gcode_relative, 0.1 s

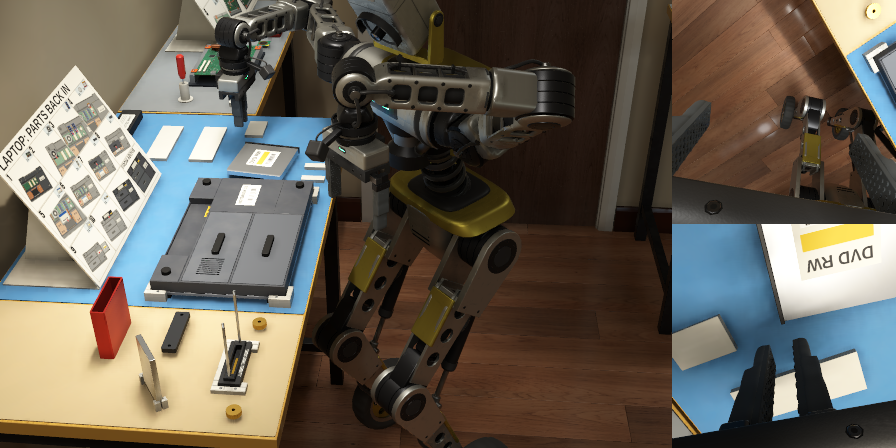R 203 -404 81, 0 0 -100, 77 64 0, 16. L 381 302 270, 0 0 -100, 0 -100 0, 110. Base. Camera 1093 1319 1054, -46 -70 -55, -82 57 -3

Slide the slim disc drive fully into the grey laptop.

T1 G91 G1 X1.1 Y-0.6 Z-7.6
